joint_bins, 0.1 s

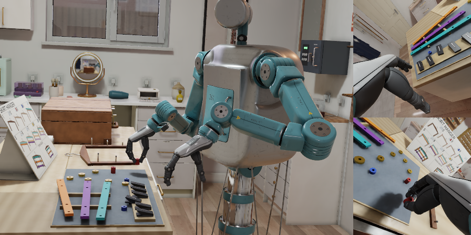R joints 1 24 -32 132 -14 -98 59, 352 -205 63, 0 0 -100, 91 -42 0, 10, tips 15 33 124, 23 56 125, 6 59 125. L joints 3 57 -17 135 28 -76 46, 380 291 125, 0 0 -100, -100 0 0, 96, tips 15 12 123, 21 -106 124, 4 -106 125. Torso joints 409. Base. Camera 1002 1556 530, -41 -90 -15, -91 41 5

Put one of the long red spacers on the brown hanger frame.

128 128 128 128 128 127 128 0 128 128 128 128 128 128 128 128 128 128 128 128 128 128 128 128 255 128 128 128 128 128 128 128 128 128 128 128 128 128
